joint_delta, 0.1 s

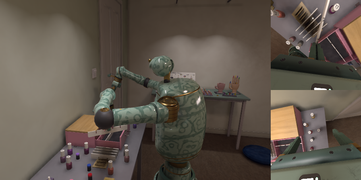R joints 94 58 -60 105 118 -119 -102, 558 -316 267, 38 4 -92, 9 -100 -1, 110. L joints 101 36 -85 116 131 -117 -24, 440 128 165, 0 1 -100, 61 -79 -1, 3. Torso joints 252. Base. Camera 97 1113 661, 17 -96 -23, -98 -18 1

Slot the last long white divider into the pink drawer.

L523447474478495530610497 B500500500
